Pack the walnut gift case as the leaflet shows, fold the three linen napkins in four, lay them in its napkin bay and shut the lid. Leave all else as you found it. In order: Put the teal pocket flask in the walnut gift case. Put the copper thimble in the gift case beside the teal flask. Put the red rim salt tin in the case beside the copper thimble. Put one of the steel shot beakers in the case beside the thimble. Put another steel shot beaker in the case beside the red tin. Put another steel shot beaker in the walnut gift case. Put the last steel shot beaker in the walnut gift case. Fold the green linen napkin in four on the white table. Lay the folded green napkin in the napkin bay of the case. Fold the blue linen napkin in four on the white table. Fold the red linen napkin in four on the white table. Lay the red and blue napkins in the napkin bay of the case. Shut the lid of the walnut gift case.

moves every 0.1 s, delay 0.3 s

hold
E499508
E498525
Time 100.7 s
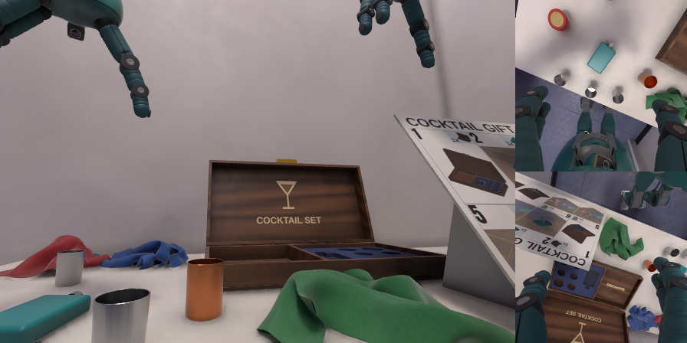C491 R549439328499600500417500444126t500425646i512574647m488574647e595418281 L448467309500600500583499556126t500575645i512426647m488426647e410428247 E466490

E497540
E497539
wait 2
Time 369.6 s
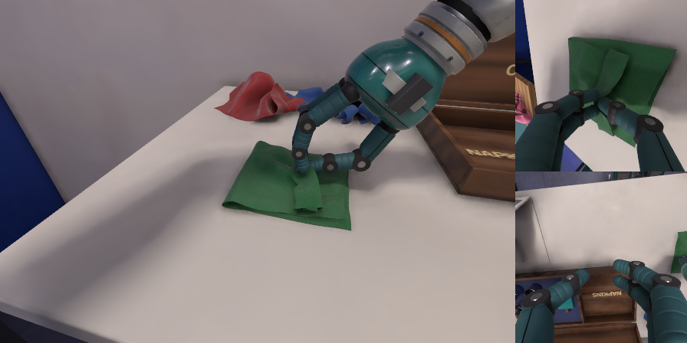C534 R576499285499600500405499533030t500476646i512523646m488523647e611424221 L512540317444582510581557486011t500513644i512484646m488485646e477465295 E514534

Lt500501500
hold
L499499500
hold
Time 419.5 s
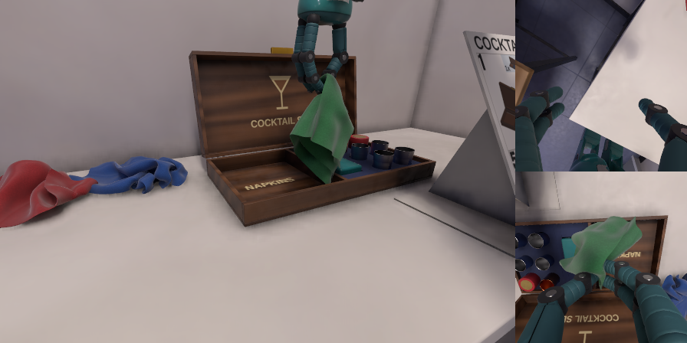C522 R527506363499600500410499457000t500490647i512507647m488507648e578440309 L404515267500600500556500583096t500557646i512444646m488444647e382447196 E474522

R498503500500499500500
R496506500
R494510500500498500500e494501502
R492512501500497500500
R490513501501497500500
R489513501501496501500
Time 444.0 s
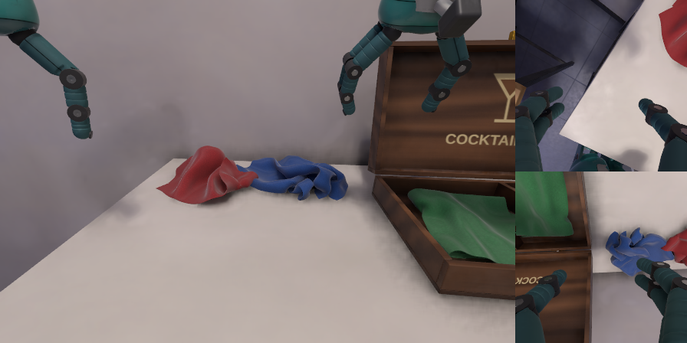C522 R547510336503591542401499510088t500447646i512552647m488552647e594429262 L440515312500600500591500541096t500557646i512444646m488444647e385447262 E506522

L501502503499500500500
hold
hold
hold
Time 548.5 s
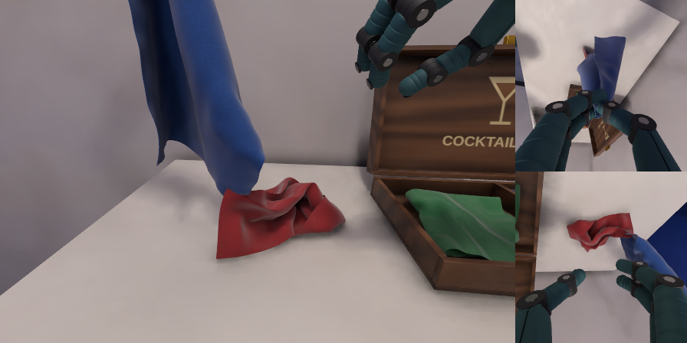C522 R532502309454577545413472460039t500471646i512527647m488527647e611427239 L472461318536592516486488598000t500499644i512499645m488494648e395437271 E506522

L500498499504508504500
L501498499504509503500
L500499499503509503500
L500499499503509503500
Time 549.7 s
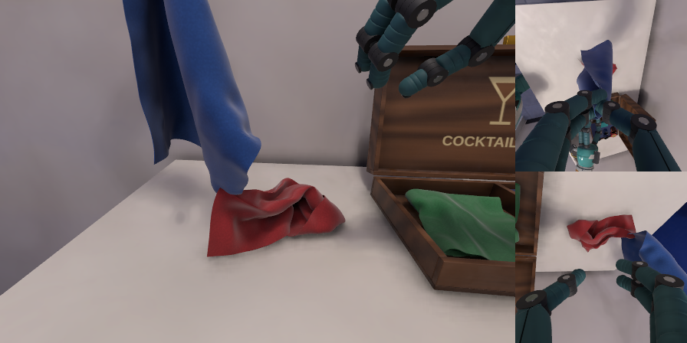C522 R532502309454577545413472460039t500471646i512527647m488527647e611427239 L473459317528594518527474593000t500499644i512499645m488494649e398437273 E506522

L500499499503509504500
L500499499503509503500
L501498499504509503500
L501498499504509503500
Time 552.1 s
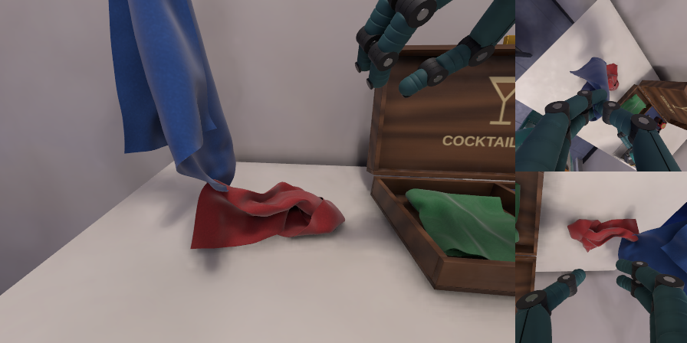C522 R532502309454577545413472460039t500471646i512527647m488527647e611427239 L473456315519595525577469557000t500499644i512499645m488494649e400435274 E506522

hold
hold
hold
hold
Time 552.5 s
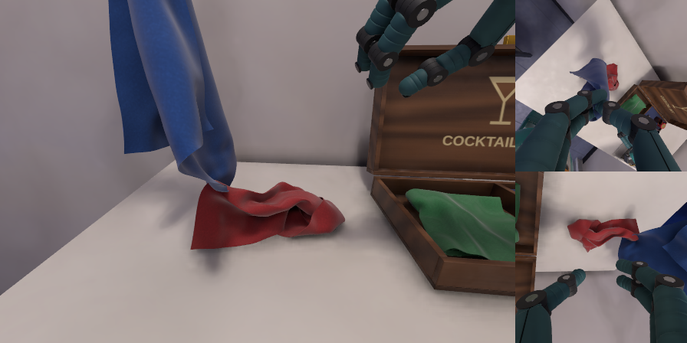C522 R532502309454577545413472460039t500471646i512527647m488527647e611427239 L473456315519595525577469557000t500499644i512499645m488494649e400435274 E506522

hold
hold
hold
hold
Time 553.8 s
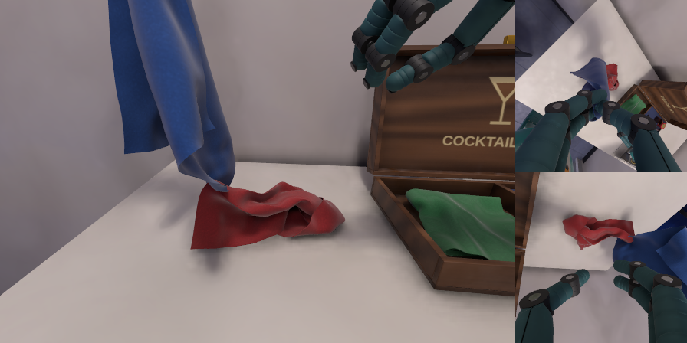C522 R530501310448575542420475446032t500476645i512524646m488524646e613431241 L473456315519595525577469557000t500499644i512499645m488494649e400435274 E506522

R493499503505488500500
R494499503504488500500
R494498504504488500500
R493498504505488501500
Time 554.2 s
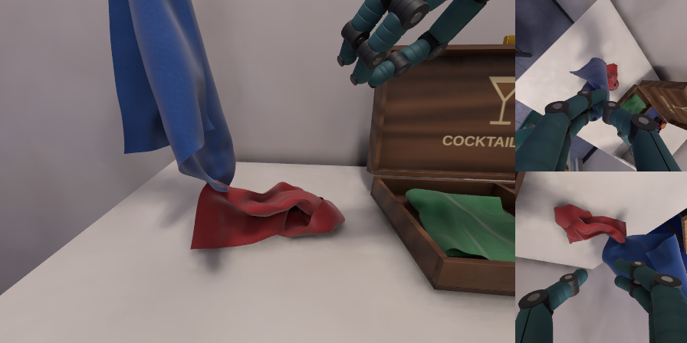C522 R527500311441572537431478431034t500474646i512525647m488525646e615437243 L473456315519595525577469557000t500499644i512499645m488494649e400435274 E506522

R493499504505488501500e499511508
R493499504504488500500
R493498504504488500500 L500500500
R493498504504488500500
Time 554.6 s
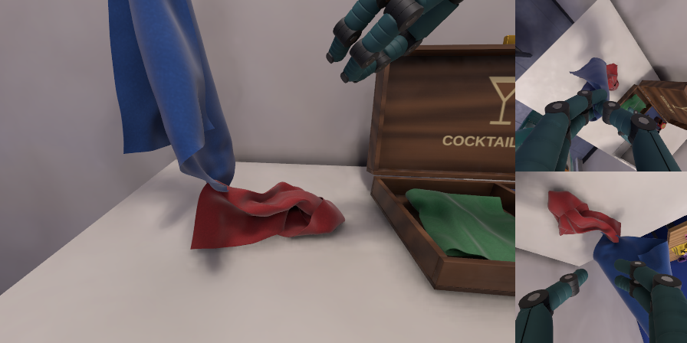C522 R524500313434569530445483418034t500474646i512525647m488525646e615443247 L473456315519595525577469557000t500499644i512499645m488494649e400435274 E506522

R494499504505488500500
R493499503505488501500
R492499503504488501500
R492500503503487500500
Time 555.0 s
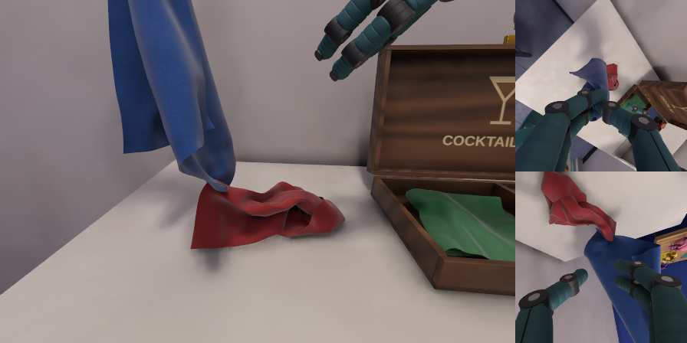C522 R521499314430568522461489409034t500474646i512525647m488525646e614448251 L473456315519595525577469557000t500499644i512499645m488494649e400435274 E506522

R491501502502487500500
R490502500501488501500e491508512
R490502499501488501500 Le500497498
R490502499501487501500e489514513
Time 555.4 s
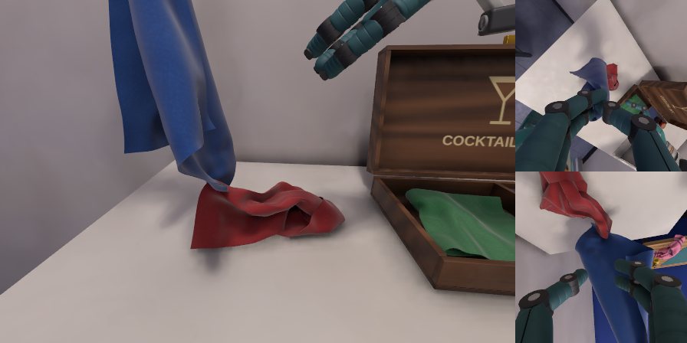C522 R517498315426566512479494402034t500474646i512525647m488525646e611454256 L473456315519595525577469557000t500499644i512499645m488494649e400435274 E506522

R489501499501487502500e489520514
R489506499500487501500e488524515
R488502500501487501500e486521514
R488501499501488501500e484520513
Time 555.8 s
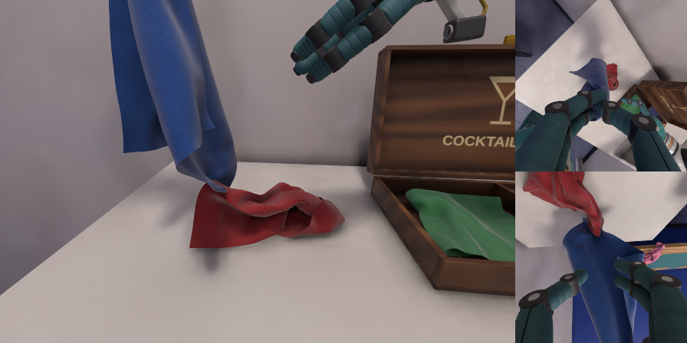C522 R513499315424565498498495400034t500474646i512525647m488525646e606460262 L473456314519595526577469556000t500499644i512499645m488494649e400434273 E506522

R489503498501488501500e483520513
R489503498501487501500e481518513
R489504499501487501500e479518513
R488503499501488501500e477517512
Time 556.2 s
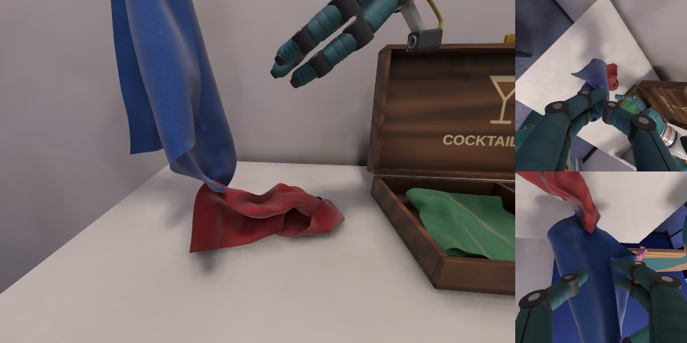C522 R508500314425564485517496402034t500474646i512525647m488525646e599468267 L473456314519595525577469556000t500499644i512499645m488494649e400434273 E506522

R488502499501488501500e475514511
R488502499500487501500e474510511
R488503499500487501500e474509511
R489503499501488501500e475509509
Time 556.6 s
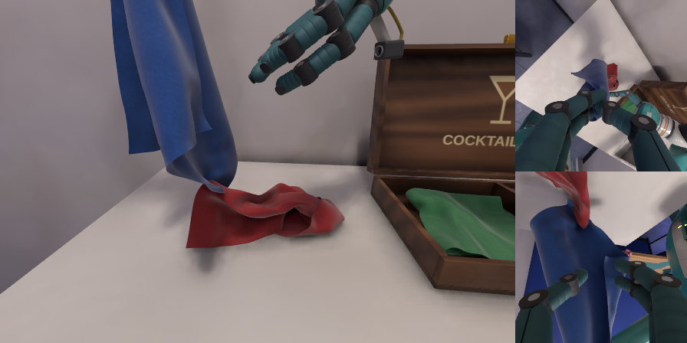C522 R503501313428563471536498407034t500474646i512525647m488525646e590475273 L473456315519595525577469556000t500499644i512499645m488494649e400434273 E506522

R491501499501490501500
R493501499500493501500
R496502499500496500500
hold
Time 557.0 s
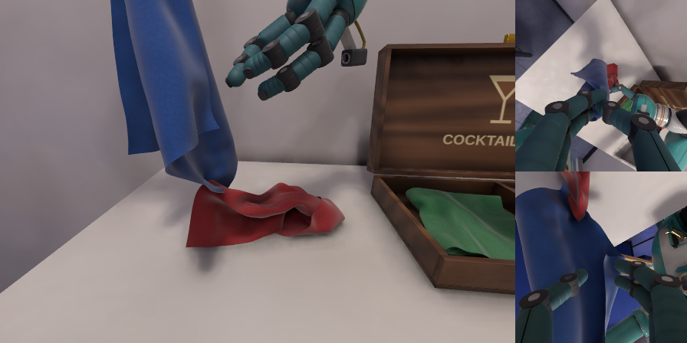C522 R499502312433562459552500415034t500474646i512525647m488525646e579478277 L473456315519595525577469557000t500499644i512499645m488494649e400434273 E506522

R500500500
R500500500500500500500
hold
hold
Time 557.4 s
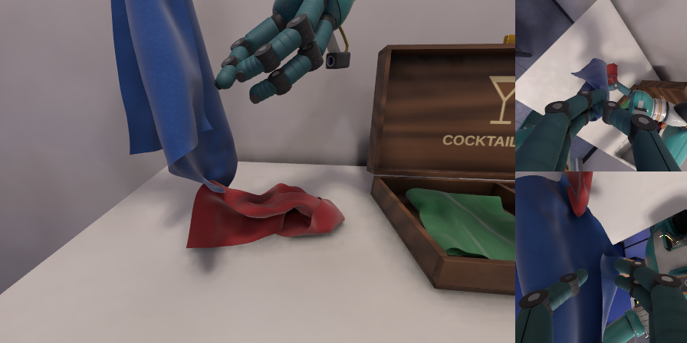C522 R497503312435562455557500418034t500474646i512525647m488525646e577478278 L473456315519595525577469556000t500499644i512499645m488494649e400434273 E506522

hold
hold
R498501497
R496503495500501500500
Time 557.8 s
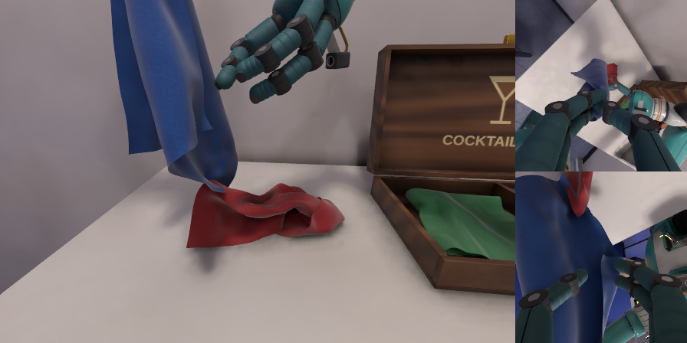C522 R497503312435562455557500418034t500474646i512525647m488525646e576478278 L473456315519595525577469556000t500499644i512499645m488494649e400434273 E506522

R495505492
R493506491500502500500
R492507490
R492507491500501501500
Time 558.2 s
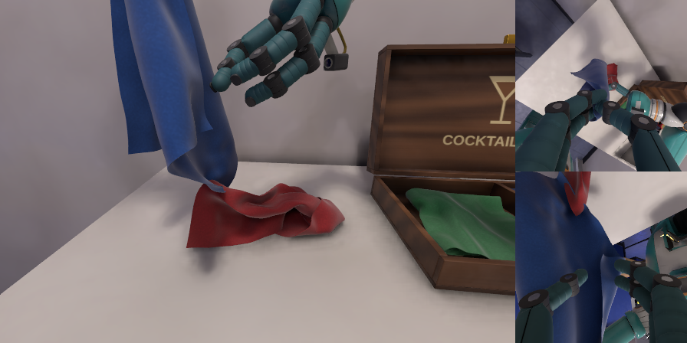C522 R495504310435562456556500417034t500474646i512525647m488525646e578480277 L473456315519595525577469556000t500499644i512499645m488494649e400434273 E506522

R493507493500501501500
R493506494500501500500
R493506495
R494506495
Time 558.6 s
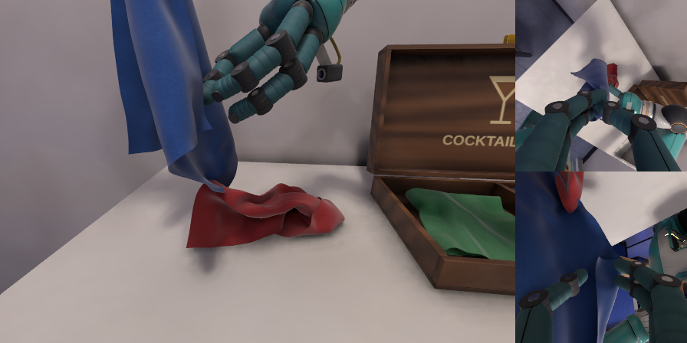C522 R492507306434561457554500416034t500474646i512525647m488525646e579483276 L473456315519595525577469556000t500499644i512499645m488494649e400434273 E506522

R495506496
R495504497
hold
hold
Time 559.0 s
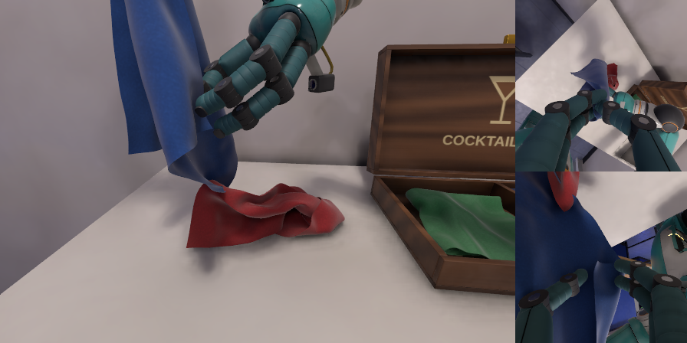C522 R489509304434562458554500416034t500474646i512525647m488525646e579484276 L473456315519595525577469556000t500499644i512499645m488494649e400434273 E506522

hold
hold
Rt500501500i500499500
Rt500506500i500494500m500496501
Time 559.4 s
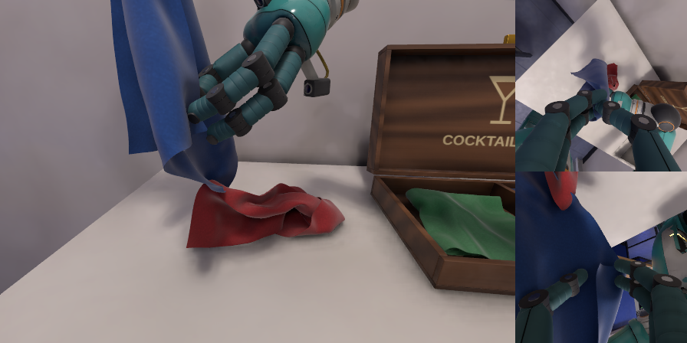C522 R489510304434562458554500416034t500474646i512525647m488525646e579485276 L473456315519595525577469556000t500499644i512499645m488494649e400434273 E506522

hold
Rt500506500i500494500m500495500
Rt500506500i500494500m500494500
Rt500506500i500494500m500494500
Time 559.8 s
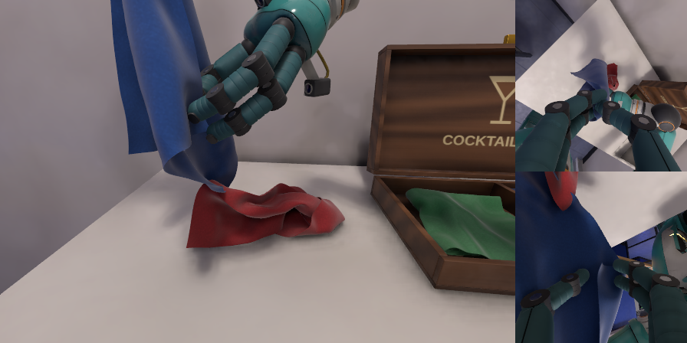C522 R489510304434562458554500416026t500479646i512521647m488522647e579485276 L473456315519595525577469556000t500499644i512499645m488494649e400434273 E506522

Rt500506500i500494500m500494500
Rt500506500i500494500m500494500
Rt500506500i500494500m500494500
Rt500506500i500494500m500494500
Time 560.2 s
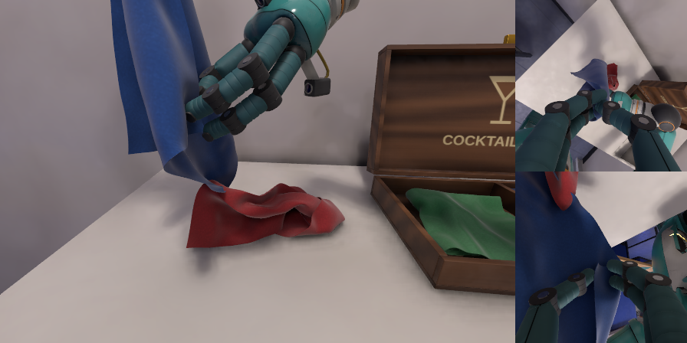C522 R489510304434562458554500416012t500486646i512514647m488516647e579485276 L473456315519595525577469556000t500499644i512499645m488494649e400434273 E506522

R500501500t500506500i500494500m500494500
Rt500506500i500494500m500494500
Rt500506499i500494499m500494499
Rt500506499i500493499m500492499
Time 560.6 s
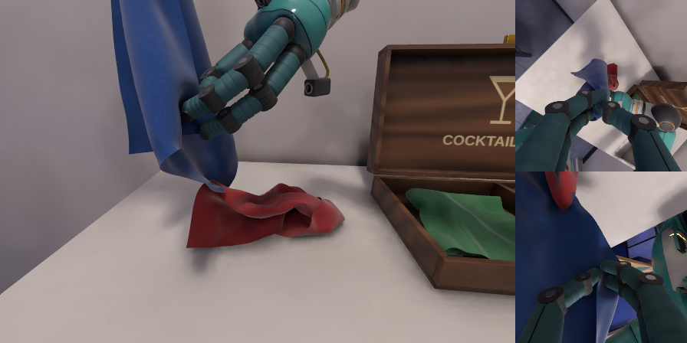C522 R489510304434562458554500416000t500493646i512507647m488509647e579485276 L473456315519595525577469556000t500499644i512499645m488494649e400434273 E506522

Rt500504498i500496498m500496498
Rt500514493i500489495m500489495
Rt500523487i500482490m500482490
Rt500527484i500478489m500478489
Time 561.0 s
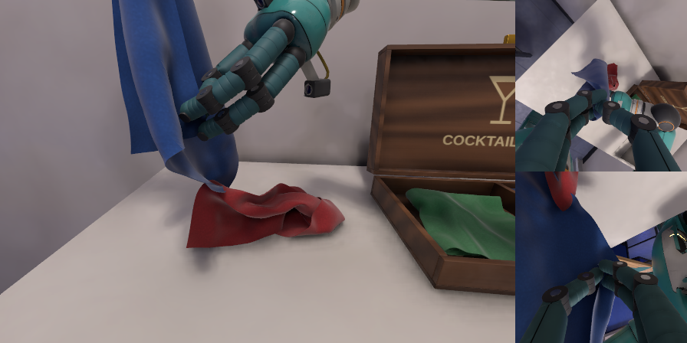C522 R489510304434562458554500416000t500494647i512505648m488507648e579485276 L473456315519595525577469556000t500499644i512499645m488494649e400434273 E506522

Ri500480489m500479489
Rt500524485
hold
hold
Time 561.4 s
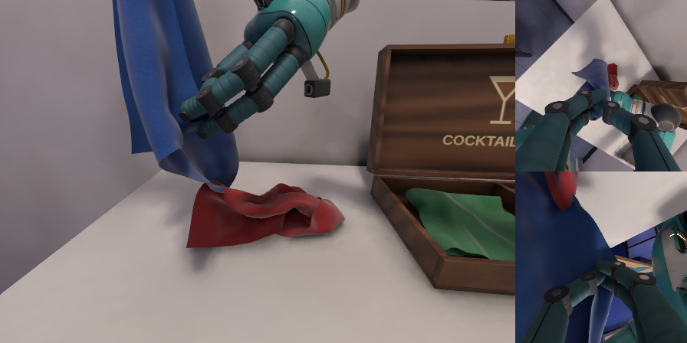C522 R489510304434562458554500416000t500498645i512502646m488505647e579485276 L473456315519595525577469556000t500499644i512499645m488494649e400434273 E506522

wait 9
R501499500501501499500 L500501500500499500500
R503497499501502498500 L499501500499497500500
R505495498501503497500 L498502499499495500500
R506495498502504496500e510488498 L497503499498493500500
R508494498503505495500 L496504499498492500500
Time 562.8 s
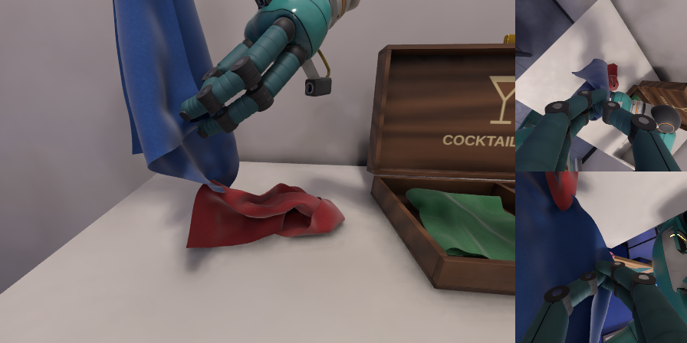C522 R489510304434563459553500415000t500498645i512502646m488505647e580484276 L473457315519595525575470558000t500499644i512499645m488494649e400434273 E506522

R508493497503505494500 L496504499498491500500
R508494497502505494500 L497505499498491500500
R508493498502505494500 L497504499498492500500
R508493498502505494500 L497504499498492500500
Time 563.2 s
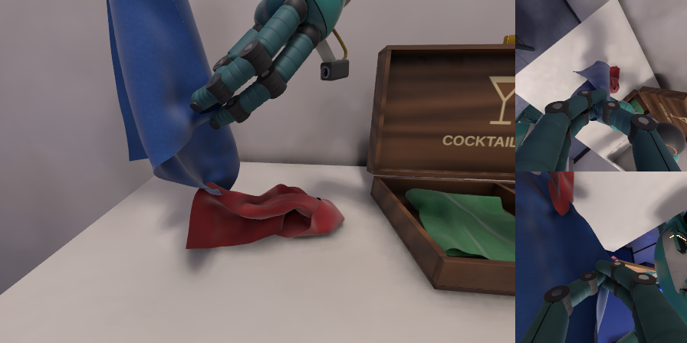C522 R492507303436569466547500412000t500498645i512502646m488505647e585479275 L471458314516596525568471567000t500498643i512499645m488494649e400434273 E506522

R508493497503505495500 L496504499498491500500
R508494497503505495500 L496504499497491500500
R509494498502505494500 L497504499497492500500
R508493498502505494500 L497504499498492500500
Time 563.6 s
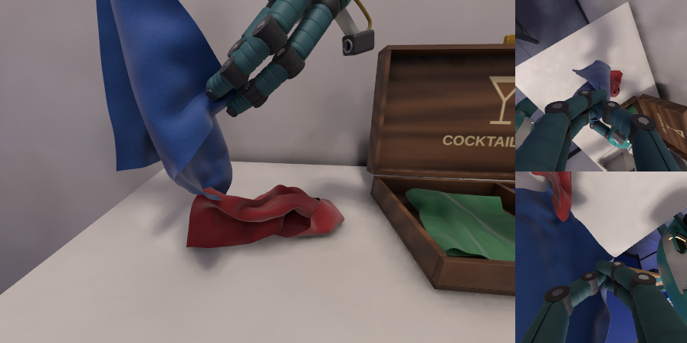C522 R496504302440575473540499408000t500499645i512502646m488505647e589474273 L470460314513596524559473576000t500498643i512499645m488494648e400434273 E506522

R508493498503505494500 L496504499498491500500e499496497
R507493497503504494500t500522486 L496504499498491500500
R507492498502505494500 L496504499498492500500
R508492499502505494500 L496506499498492500500
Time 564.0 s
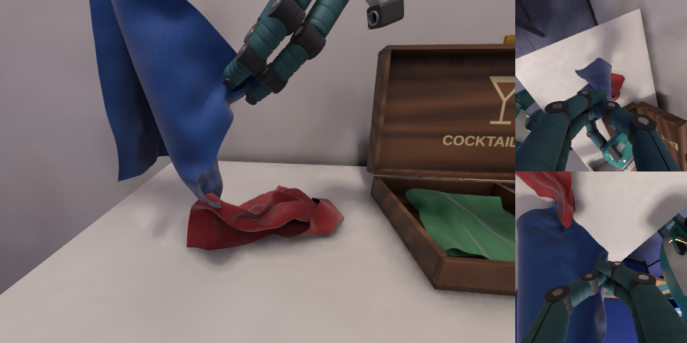C522 R500502301445581481533499405000t500499645i512501646m488505647e592469272 L468462313510597521548476584000t500498643i512499645m488494648e399434272 E506522

R508492499502505494500 L496505499498491500500
R507492499502506494500 L496505499498491499500
R507491499502506494500e502483496 L495505499498492499500
R507490499502506494500e501482496 L495505499498492499500
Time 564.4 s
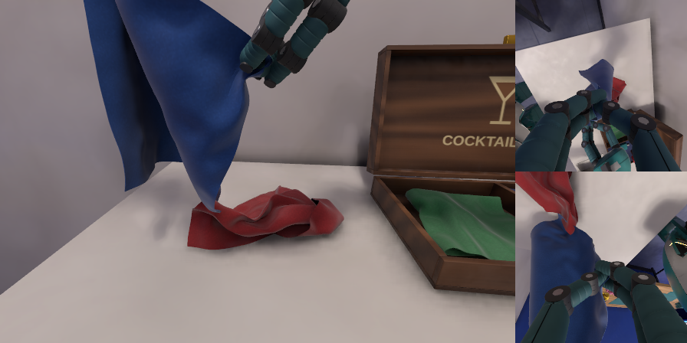C522 R503499301452587487526500403000t500500645i512501646m488505647e594463271 L467464313508598520537479591000t500498643i512498645m488495648e399434272 E506522

R506489500502506494500 L495505498498491499500
R506490500501506494500 L495507499498491499500
R507489501501506494500 L495507499498492499500
R506489501502506494500 L495506499498492499500
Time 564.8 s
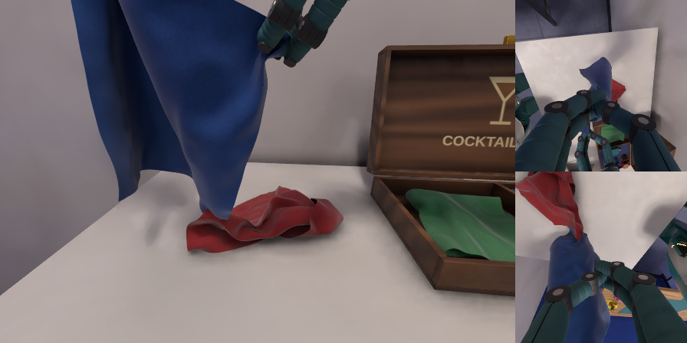C522 R506495300459591494517501401000t500500644i512501646m488505647e594456269 L465466312507598518525481595000t500498643i512498645m488495648e397435271 E506522

R506489501502506494500 L494506499498491499500
R506489500501506494500 L494506499498491499500
R507489501501507493500 L495506499498491499500
R506489501502507493500 L495505499498492499500
